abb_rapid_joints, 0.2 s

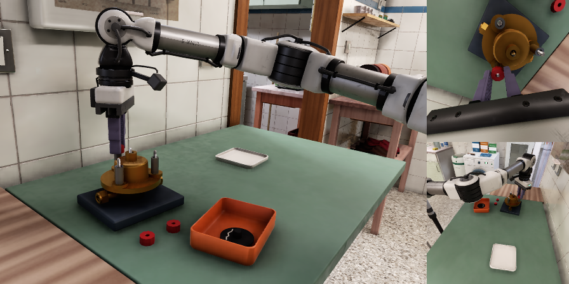R joints 17 99 -85 69 -83 98 -162, 831 199 974, 0 1 -100, -58 82 1, 23. Torso joints 609. Base. Camera 322 626 1183, 53 -80 -29, -83 -56 5
MoveAbsJ [16.5,98.5,-85.1,69.0,-83.3,97.5,-161.9], vmax, fine, tool0;
g_MoveTo 22.9;
Set_torso [609.2];
Set_base [0.0,0.0,0.0];

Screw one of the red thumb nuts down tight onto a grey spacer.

MoveAbsJ [16.6,98.8,-85.4,69.2,-83.0,97.2,-149.2], vmax, fine, tool0;
g_MoveTo 0.0;
